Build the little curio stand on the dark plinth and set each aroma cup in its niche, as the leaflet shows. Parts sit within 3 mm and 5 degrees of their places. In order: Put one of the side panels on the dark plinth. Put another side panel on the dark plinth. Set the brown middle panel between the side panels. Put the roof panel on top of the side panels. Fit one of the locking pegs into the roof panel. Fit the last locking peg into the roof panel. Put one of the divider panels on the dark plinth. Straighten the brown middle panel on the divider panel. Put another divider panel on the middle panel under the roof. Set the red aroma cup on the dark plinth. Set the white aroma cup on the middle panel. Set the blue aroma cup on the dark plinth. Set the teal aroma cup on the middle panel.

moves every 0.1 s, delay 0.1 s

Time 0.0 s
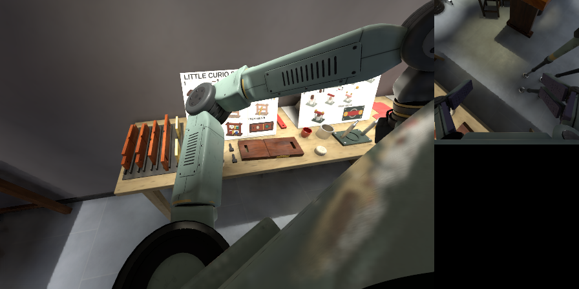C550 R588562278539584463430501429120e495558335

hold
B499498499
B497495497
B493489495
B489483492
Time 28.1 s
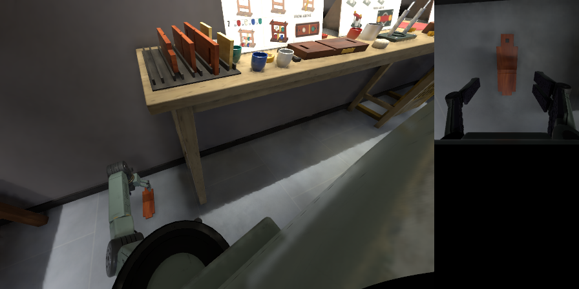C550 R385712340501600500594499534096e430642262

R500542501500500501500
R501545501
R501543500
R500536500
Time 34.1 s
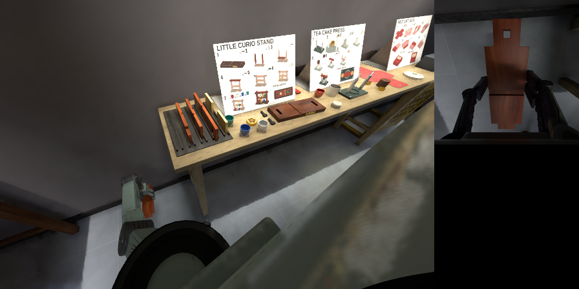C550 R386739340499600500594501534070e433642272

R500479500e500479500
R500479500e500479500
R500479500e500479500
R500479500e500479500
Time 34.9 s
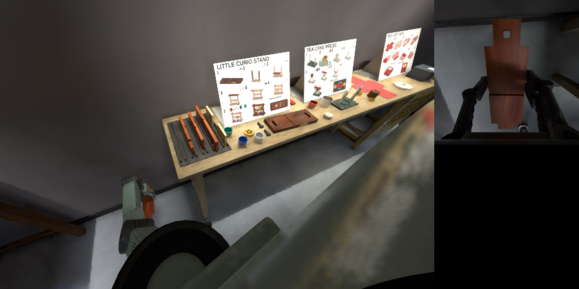C550 R386741340499600500594501534070e434642273

R500496500e500497500
hold
hold
R503488497503504498500
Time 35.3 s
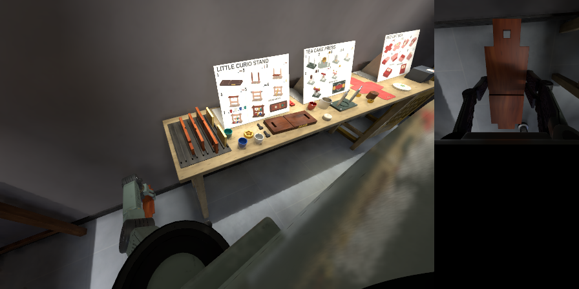C550 R386741340499600500594501534070e434642273

R506476494506509496500
R509464490510513493500
R512456487513516492500
R513450486514518492500
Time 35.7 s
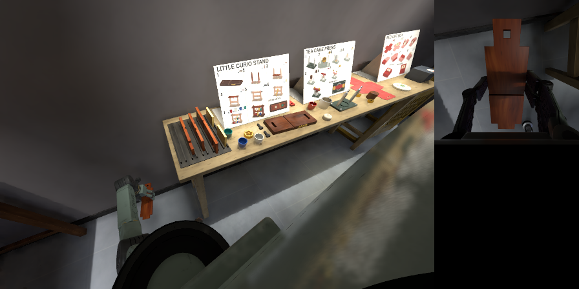C550 R389727336508599513598490515070e435648255

R515448487514519491500
R515446487514519491500
R516447487513518492500
R516448487512516493500
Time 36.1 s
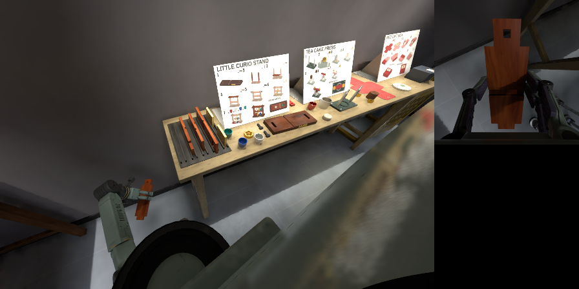C550 R396704331524593529597479485070e438650243

R516446487513516493500
R516445488513516492500
R516446489512515492500
R516446490510514492500e484485483
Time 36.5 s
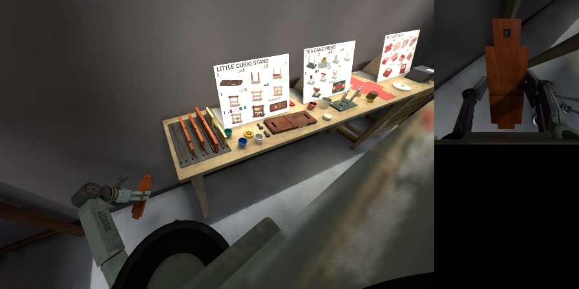C550 R403681325540583538588475460070e437649236

R517445490510513492500e476476476
R517445490509512492500e473470473
R517447490509512492500e474467476
R518446491508512491500e474464479
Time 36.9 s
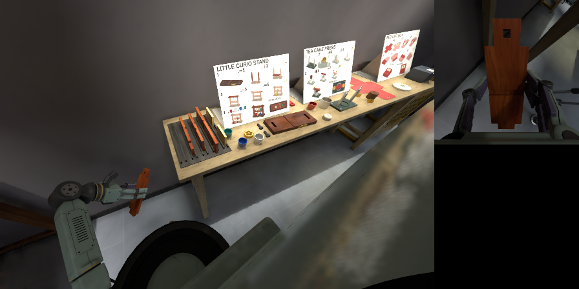C550 R410658321556573540577474441070e427637226

R518446491507511490500e476465484
R518445492505511490500e478465488
R518444492505510490500e481469494
R519445493504510490500e482468496
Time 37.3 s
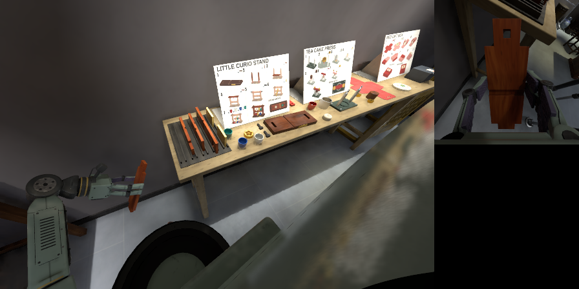C550 R418635318571561535563470428070e418623220

R519446494503510490500e484472501
R519446494501510490500
R519447494500510490500e486475507
R519448495500510490500e485468506
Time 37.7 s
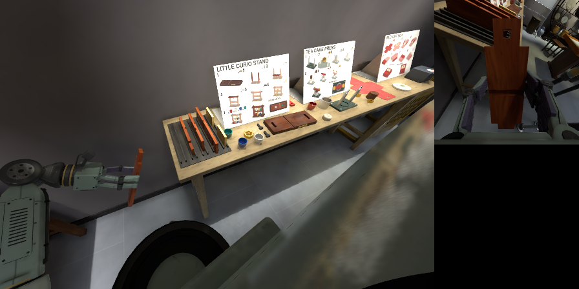C550 R426612315583550525547464419070e411611222

R518449495499510490500e487472509
R514459496499508492500e491482510
R511469498499506493500
R508479499499504495500
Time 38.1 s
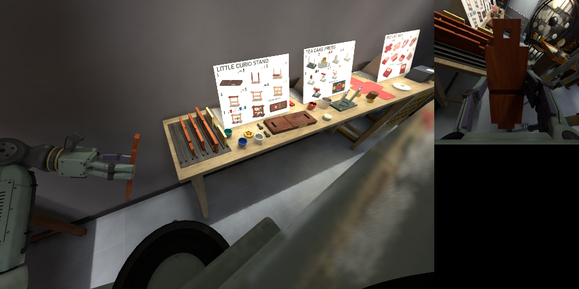C550 R433594313590540514532458415070e407602225

R505487499
R502494499500501499500
hold
R500500500500500499500
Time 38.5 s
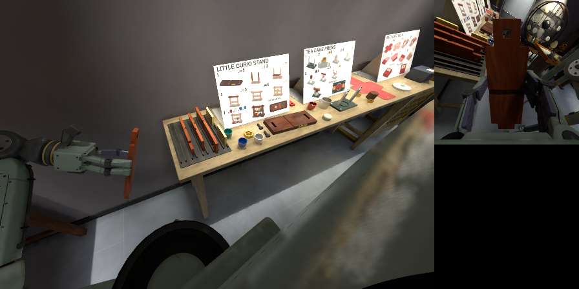C550 R434590313592538512529457415070e406601227

hold
hold
B500499500
B499497500
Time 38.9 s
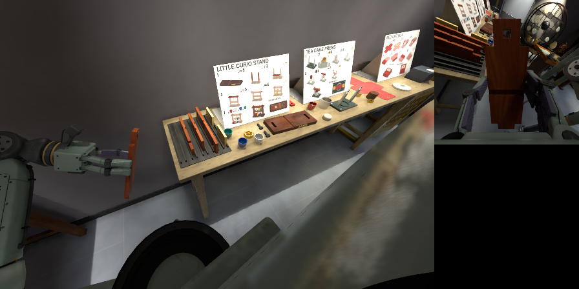C550 R434590313592538512529456415070e406601227

B499495500
B498492500
B497489500
B496486500
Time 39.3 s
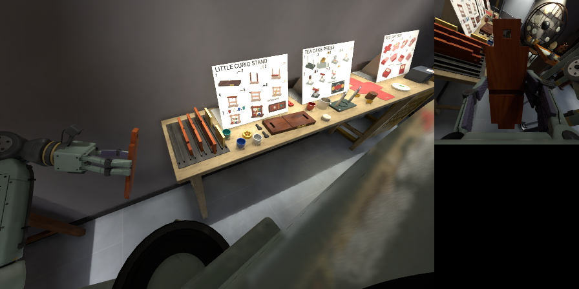C550 R434590313592538512529456415070e406601226

R500499500 B496483500
B495481500
B494478500
B494477500
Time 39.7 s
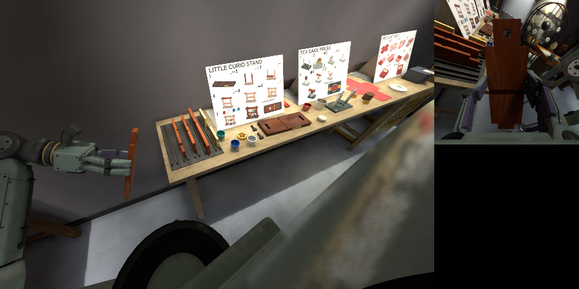C550 R434590313592538512529456415070e406601227

B494474500
B493471500
B492469500
B491467500
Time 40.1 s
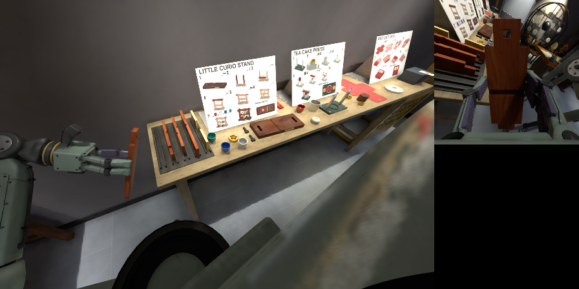C550 R434590313592538512529456415070e406601227

B491466500
B491464500
B490462500
B489460500
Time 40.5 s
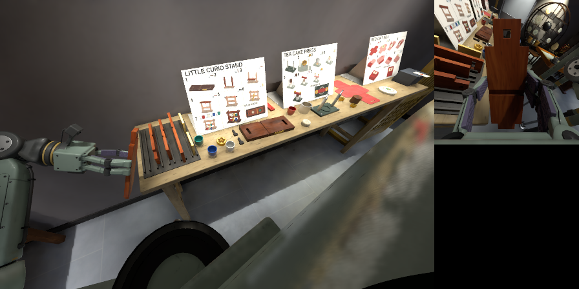C550 R434590313592538512529456415070e406601227

B489459500
B489458500
B489458499
B489457499
